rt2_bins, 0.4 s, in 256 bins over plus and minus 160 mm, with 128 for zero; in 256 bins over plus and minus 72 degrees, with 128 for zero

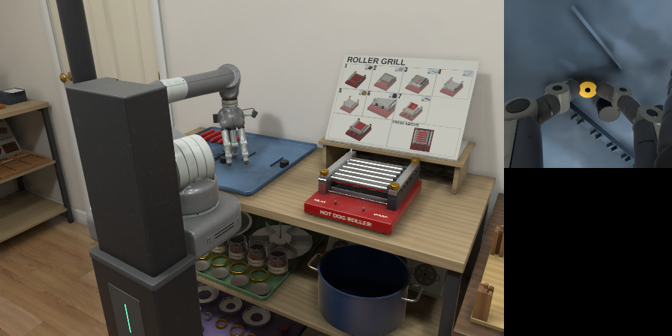R 584 305 32, 0 0 -100, -65 -76 0, 19, tips 0 -23 175, 30 107 171, 0 20 177, -30 104 172. Base. Camera -592 -725 620, 72 58 -39, 61 -79 -5

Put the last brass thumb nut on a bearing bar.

0 128 77 158 128 128 135 247 128 128 128 128 129 127 128 128 128 128 124 130 128 128 128
